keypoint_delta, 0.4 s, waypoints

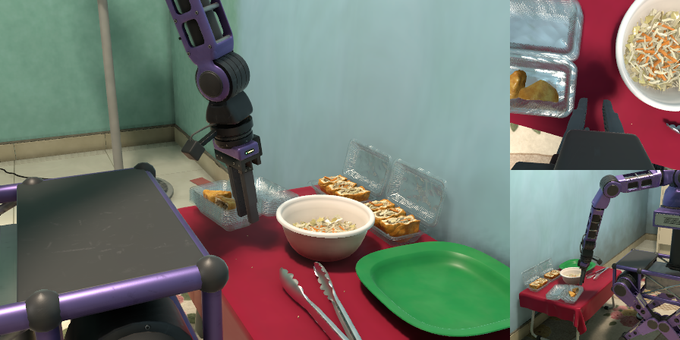R -15 375 837, 14 98 10, 58 0 -82, 22. Camera 434, 0 33 94, 100 1 0

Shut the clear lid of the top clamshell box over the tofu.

R488518511505500495497500500
